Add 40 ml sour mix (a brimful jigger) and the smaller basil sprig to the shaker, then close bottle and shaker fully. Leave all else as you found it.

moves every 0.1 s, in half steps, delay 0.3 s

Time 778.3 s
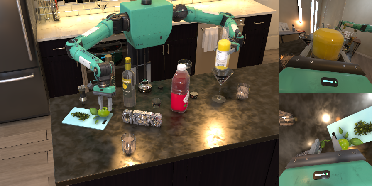C531 R463727589506596472409517538045e404682681 L628702702434500425425500566080e667697837

R615434541493456487500e532492481
R610434548498460489500e539490477
R604430556502464490500e542486477
R598430561503466492500e546480476
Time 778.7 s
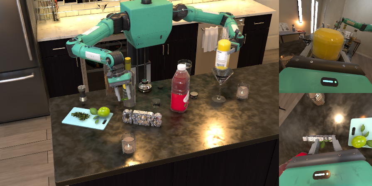C531 R485716594524591468404528506045e406681680 L628702702434500425425500566080e667697837

R592432570506470495500
R587434578507474499500
R582436585508476503500
R578442592508480509500
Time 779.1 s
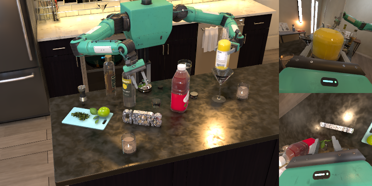C531 R507702606537590476408533481045e414677675 L628702702434500425425500566080e667697837

R572450597509484513500e566462480
R566460606509486516500e566460482
R558472612509490522500e566466485
R553488618509494524500e574472486
